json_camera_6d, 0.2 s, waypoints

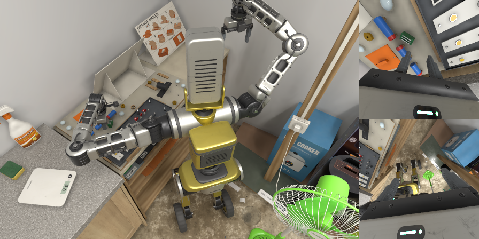R 258 -363 1099, 5 62 78, 96 -25 13, 110. L -409 23 1280, -8 55 83, 23 82 -52, 42. Base. Camera 1088, -6 -62 -78
{"right": {"position": [0.258, -0.363, 1.099], "rotation": [-0.273, -0.745, 0.608, 0.960, -0.247, 0.128], "gripper": 0.110}, "left": {"position": [-0.409, 0.023, 1.280], "rotation": [0.969, -0.152, 0.195, 0.233, 0.824, -0.517], "gripper": 0.042}, "base": [0.000, 0.000, 0.000]}

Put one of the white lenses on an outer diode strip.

{"right": {"position": [0.258, -0.363, 1.099], "rotation": [-0.273, -0.745, 0.609, 0.960, -0.247, 0.128], "gripper": 0.110}, "left": {"position": [-0.454, 0.013, 1.286], "rotation": [0.819, -0.423, 0.387, 0.556, 0.750, -0.358], "gripper": 0.042}, "base": [0.000, 0.000, 0.000]}
